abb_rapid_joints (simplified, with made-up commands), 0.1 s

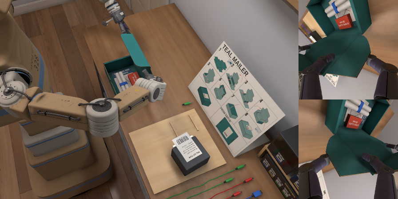R joints 100 44 -116 79 -28 31 38, 532 -208 914, 23 67 -70, -32 73 60, 62, tips 0 -39 146, 0 39 147. L joints 94 27 -107 75 -30 22 42, 539 71 913, 20 -69 -69, 38 71 -60, 61, tips 0 39 146, 0 -39 146. Torso joints 459. Base. Camera 224 -897 1910, 21 50 -84, 91 -40 -1
T_ROB_R: MoveAbsJ [99.9,44.2,-116.2,79.5,-27.6,31.3,37.6], v10, fine, tool0;
T_ROB_R: g_MoveTo 62.0;
T_ROB_R: Set_thumb [0.0,-39.5,145.5];
T_ROB_R: Set_index [0.0,39.1,146.7];
T_ROB_L: MoveAbsJ [94.4,27.2,-107.2,75.5,-30.1,22.1,42.4], v10, fine, tool0;
T_ROB_L: g_MoveTo 61.3;
T_ROB_L: Set_thumb [0.0,39.4,145.8];
T_ROB_L: Set_index [0.0,-38.5,146.4];
Set_torso [459.3];
Set_base [0.0,0.0,0.0];

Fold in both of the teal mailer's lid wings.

T_ROB_R: MoveAbsJ [100.2,46.7,-113.3,87.7,-30.7,20.3,48.5], v400, fine, tool0;
T_ROB_R: Set_index [0.0,39.5,147.0];
T_ROB_L: MoveAbsJ [94.3,28.8,-104.1,83.4,-33.9,10.6,54.3], v400, fine, tool0;
T_ROB_L: Set_index [0.0,-38.7,146.4];
